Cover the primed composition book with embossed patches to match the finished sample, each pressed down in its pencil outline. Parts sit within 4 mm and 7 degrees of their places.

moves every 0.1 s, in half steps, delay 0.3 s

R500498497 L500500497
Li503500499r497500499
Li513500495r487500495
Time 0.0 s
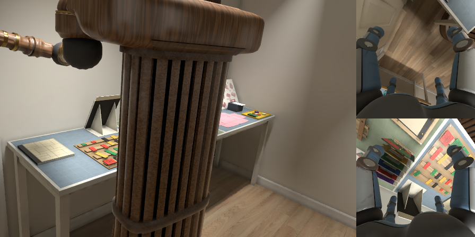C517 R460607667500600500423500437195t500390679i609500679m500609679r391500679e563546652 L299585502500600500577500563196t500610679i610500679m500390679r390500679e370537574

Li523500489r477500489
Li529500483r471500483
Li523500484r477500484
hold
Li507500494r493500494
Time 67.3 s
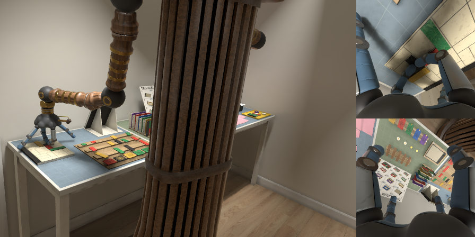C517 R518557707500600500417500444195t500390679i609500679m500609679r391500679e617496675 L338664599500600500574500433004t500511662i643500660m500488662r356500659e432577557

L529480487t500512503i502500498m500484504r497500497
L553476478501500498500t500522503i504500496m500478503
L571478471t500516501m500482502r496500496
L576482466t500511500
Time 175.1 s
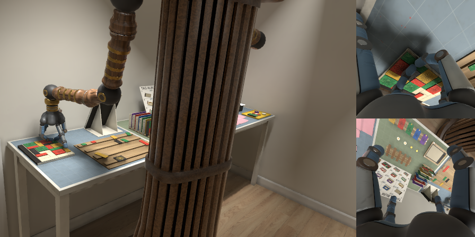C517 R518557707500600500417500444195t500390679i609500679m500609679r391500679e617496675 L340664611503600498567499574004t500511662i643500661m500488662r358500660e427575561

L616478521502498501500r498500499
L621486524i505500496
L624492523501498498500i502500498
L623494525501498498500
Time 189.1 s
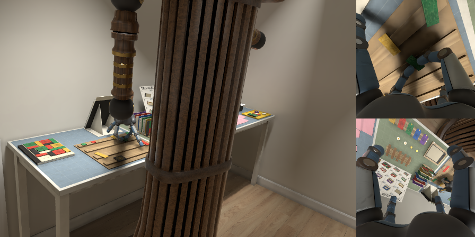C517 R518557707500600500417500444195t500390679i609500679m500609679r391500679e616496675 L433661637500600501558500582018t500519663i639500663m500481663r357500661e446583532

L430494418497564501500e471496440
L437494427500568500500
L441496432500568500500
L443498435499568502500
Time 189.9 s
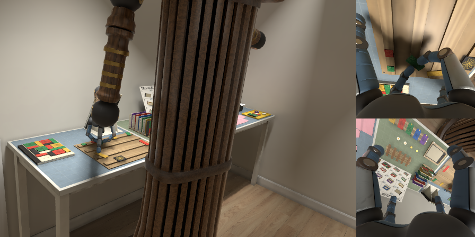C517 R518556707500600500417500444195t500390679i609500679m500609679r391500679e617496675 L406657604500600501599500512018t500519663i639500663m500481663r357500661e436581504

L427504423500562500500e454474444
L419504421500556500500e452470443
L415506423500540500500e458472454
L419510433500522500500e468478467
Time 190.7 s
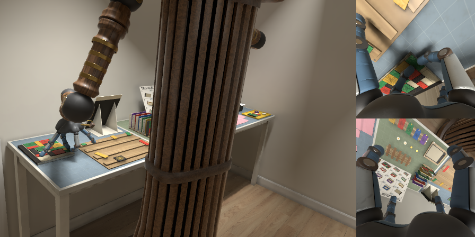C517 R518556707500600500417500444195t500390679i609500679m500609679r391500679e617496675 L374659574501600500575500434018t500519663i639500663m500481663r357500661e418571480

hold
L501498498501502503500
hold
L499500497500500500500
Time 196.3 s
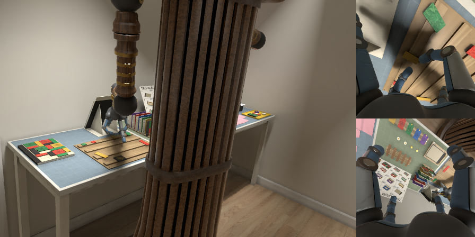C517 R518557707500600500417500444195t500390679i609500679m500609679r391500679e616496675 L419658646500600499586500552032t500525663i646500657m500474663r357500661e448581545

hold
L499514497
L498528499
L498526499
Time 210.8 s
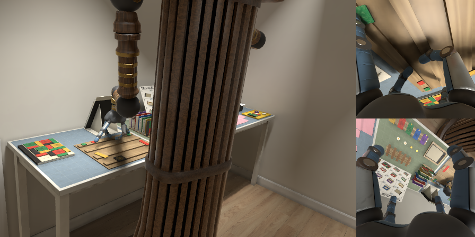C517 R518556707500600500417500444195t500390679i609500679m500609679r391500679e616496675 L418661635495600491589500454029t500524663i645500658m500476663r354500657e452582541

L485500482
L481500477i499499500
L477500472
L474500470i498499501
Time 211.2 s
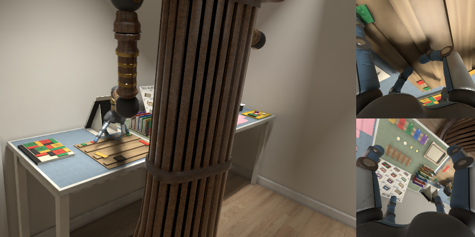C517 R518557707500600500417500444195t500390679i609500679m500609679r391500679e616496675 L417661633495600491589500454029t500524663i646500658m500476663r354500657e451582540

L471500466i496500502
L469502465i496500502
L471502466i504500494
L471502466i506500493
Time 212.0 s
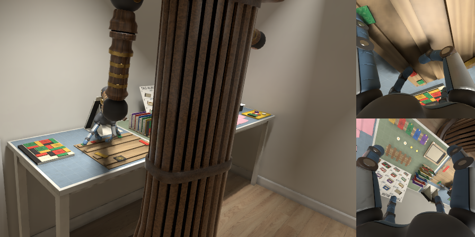C517 R518556707500600500417500444195t500390679i609500679m500609679r391500679e616496675 L406661622496600492589500454029t500524663i644500660m500476663r354500657e441583528

L495494492i502500495
L497486493i504500494
L500476496i509500489
L501472498i504500496
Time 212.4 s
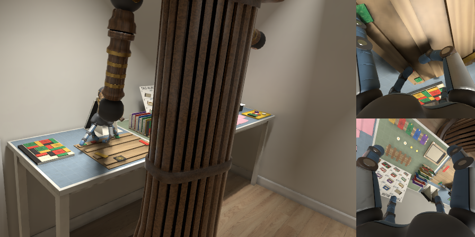C517 R518556707500600500417500444195t500390679i609500679m500609679r391500679e616496675 L403661619495599491589500454029t500524663i645500658m500476663r354500657e437583525

L501482498i501500499
Li499500501
hold
Li503500497
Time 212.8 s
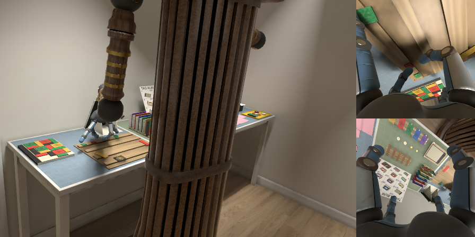C517 R518556707500600500417500444195t500390679i609500679m500609679r391500679e617496675 L403656619495599491589500454029t500524663i646500657m500476663r354500657e437583525

L500498500
L508496514502496501500
L516492531503488499500
L523490547504468498500
L526490558505448499500
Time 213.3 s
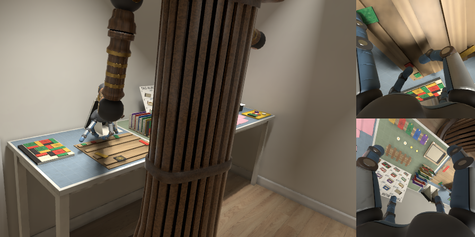C517 R518556707500600500417500444195t500390679i609500679m500609679r391500679e617496675 L403656619495599491589500454029t500524663i644500660m500476663r354500657e437583525

L529490557507436500500
L526492550506432501500
L523496547504434500500e553486560
L523496551506436501500e555482561
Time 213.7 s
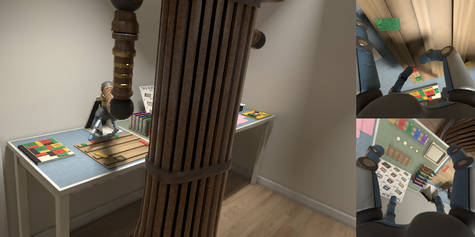C517 R518556707500600500417500444195t500390679i609500679m500609679r391500679e617496675 L408655629499600492597499476029t500524663i643500660m500476663r354500657e448583537

L529502560507440504500
L534510565507448504500
L526520550505470503500
L515524530503492502500
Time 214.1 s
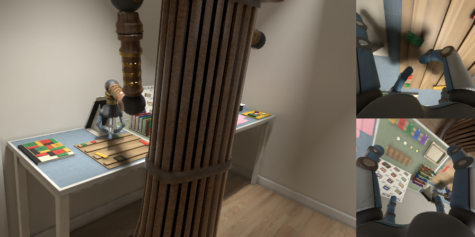C517 R518556707500600500417500444195t500390679i609500679m500609679r391500679e616496675 L414654641502600496596499527029t500524663i643500660m500476663r354500657e458580549

L505516510503500502500
hold
hold
hold
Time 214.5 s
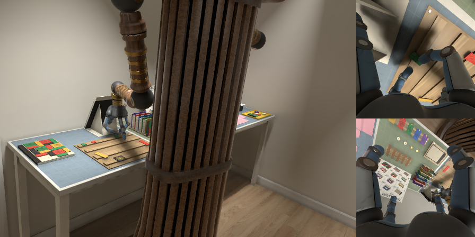C517 R518557707500600500417500444195t500390679i609500679m500609679r391500679e616496675 L419658652501600499586500551029t500524663i643500660m500476663r354500657e465576560

L499516497
L499528497
L499524497
L499514497
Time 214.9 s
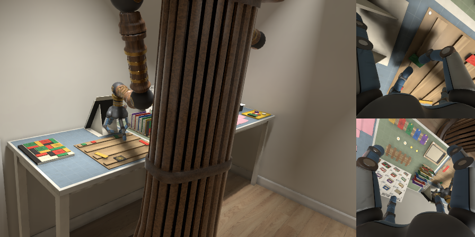C517 R518556706500600500417500444195t500390679i609500679m500609679r391500679e616496675 L419658653500600500586500550029t500524663i643500660m500476663r354500657e465576559

L499506497
hold
hold
Lt500497500i503500498m500503500
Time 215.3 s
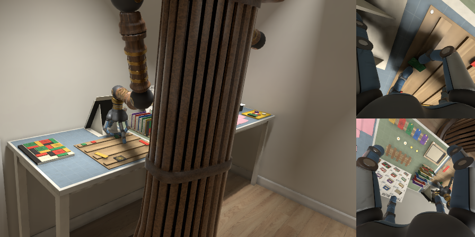C517 R518557707500600500417500444195t500390679i609500679m500609679r391500679e616496675 L419664653500600500586500550029t500524663i643500660m500476663r354500657e464576560

Lt500491500m500508500
Lt500499499i502500498m500502499r501500501
Lt500499499i498500502m500502499r504500503
Lt500496500i501500499m500504500r500500501
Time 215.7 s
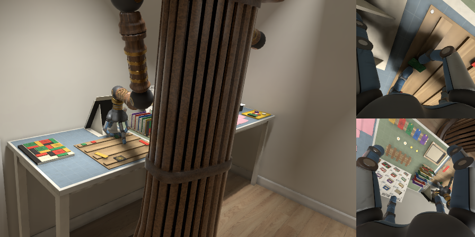C517 R518556707500600500417500444195t500390679i609500679m500609679r391500679e616496675 L419664653500600500586500550028t500524663i644500660m500476663r354500657e464576559

Lt500496501m500504501
Lt500496500i501500499m500504500
Lt500500498i501500499m500502498r500500501
Li501500499r503500503
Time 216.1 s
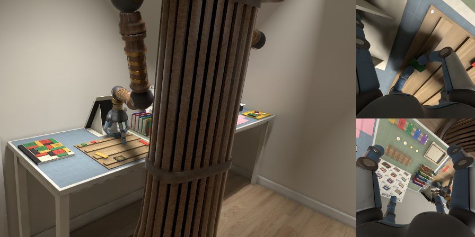C517 R518556707500600500417500444195t500390679i609500679m500609679r391500679e616496675 L419664653500600500586500550019t500519662i645500658m500481662r356500659e464576559

Li499500500r504500504
Lt500499499r505500504
Li501500499m500501499r502500502
hold
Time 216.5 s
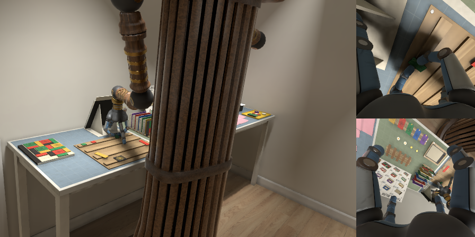C517 R518556707500600500417500444195t500390679i609500679m500609679r391500679e616496675 L419664653500600500586500550018t500519663i643500661m500481663r355500659e464576560

Lr501500501
Lr500500499
L495492490
L486482480
L472478462500512500500r501500501
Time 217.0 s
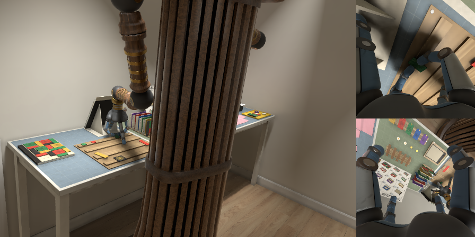C517 R518556707500600500417500444195t500390679i609500679m500609679r391500679e616496675 L419664653500600500586500550018t500519663i639500664m500481663r359500662e464576559

L458478442500536500500
L451484433500554500500
L457490439499564497500
L464494448499568497500
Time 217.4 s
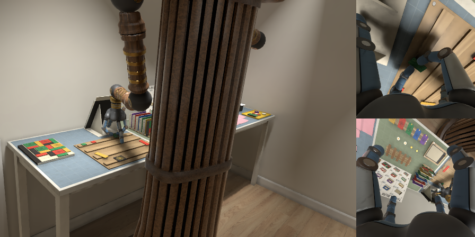C517 R518557707500600500417500444195t500390679i609500679m500609679r391500679e616496675 L416661649500600500588500547018t500519663i639500664m500481663r359500661e462578555

L465494453500568500500
L465494453500568500500
L464496451498568499500
L460496443498566499500
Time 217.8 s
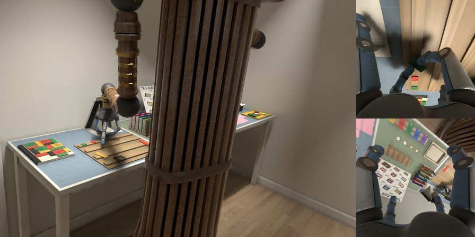C517 R518556706500600500417500444195t500390679i609500679m500609679r391500679e616496675 L407658636500600500600500502018t500519662i639500664m500481663r361500663e450582541

L450496432500564500500e449500441
L439496419501548498500e435496426
L431496409501522498500e435490421
L426498402500506500500e444486422
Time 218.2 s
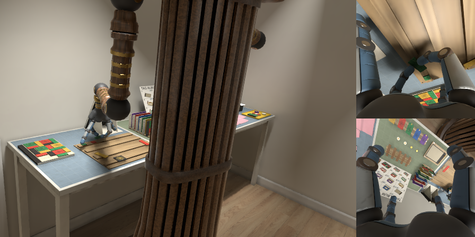C517 R518557707500600500417500444195t500390679i609500679m500609679r391500679e617496675 L399657625500600500587500451018t500519662i639500664m500481663r361500663e441583530

L428500403e455484427
L428500403e464482432
L428500403e471480436
L426502402e475480441
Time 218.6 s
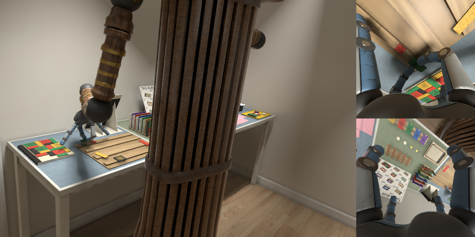C517 R518556707500600500417500444195t500390679i609500679m500609679r391500679e617496675 L384657606499600500574501432018t500519662i639500663m500481663r361500663e426581511

L426504402e479480445
L429506404e481480449
L432506408e482480456
L441508423e486484468
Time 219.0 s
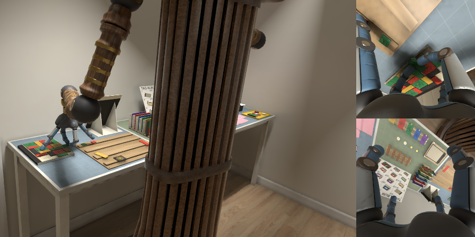C517 R518556707500600500417500444195t500390679i609500679m500609679r391500679e617496675 L368657585499600500574501433018t500519662i639500663m500481663r361500663e419576495

L460510446e490490482
L479508469e493494491
L492504486
hold
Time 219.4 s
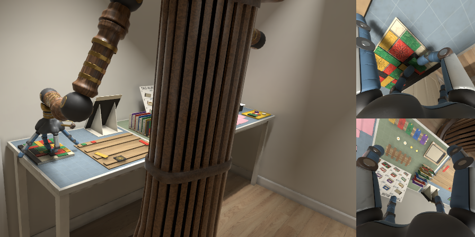C517 R518556707500600500417500444195t500390679i609500679m500609679r391500679e617496675 L353659566500600500574500433018t500519662i639500663m500481663r361500663e416572484

hold
hold
L501508498
L501516498
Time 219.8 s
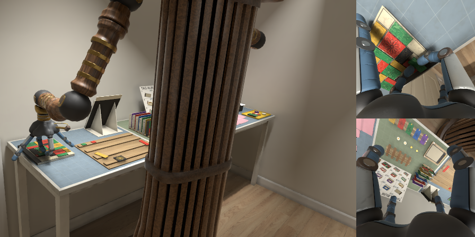C517 R518556707500600500417500444195t500390679i609500679m500609679r391500679e617496675 L350660562500600500574500433018t500519662i639500663m500481663r361500663e415571482

L501516498
L501510498t500499500i502500498
Lt500499500i501500499m500501500
Lt500501500i501500500m500499500
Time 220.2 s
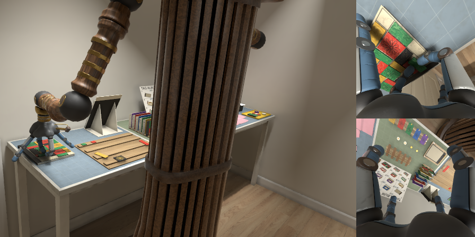C517 R518556707500600500417500444195t500390679i609500679m500609679r391500679e617496675 L350662563500600500574501433018t500519662i639500663m500481663r361500663e416571483

L499500497t500502500m500498500
Lt500503500m500497500
Li504500497m500497500r497500498
Li505500496r495500496
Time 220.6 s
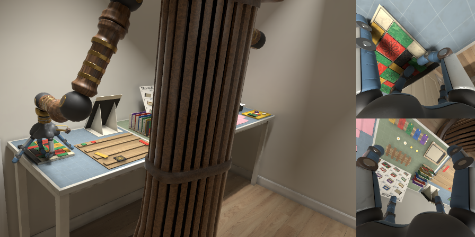C517 R518556707500600500417500444195t500390679i609500679m500609679r391500679e617496675 L351663563500600500574500433018t500519663i637500665m500481663r361500663e416571483

Lt500501500i505500496r495500496
Li503500497r497500497
Lr497500497
Li502500498
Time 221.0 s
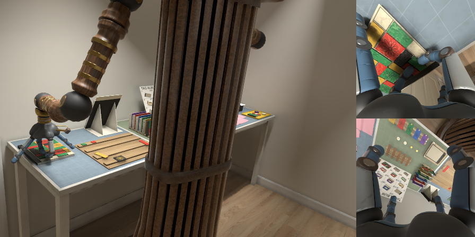C517 R518556707500600500417500444195t500390679i609500679m500609679r391500679e617496675 L350663562500600500574500433024t500522663i642500661m500478663r358500661e416571483

Li504500496r496500496
hold
L501498498t500497500i504500496m500503500r497500497
L501494498t500495500m500505500
L499492497t500495500m500505500
L495494492t500495500m500505500r496500496
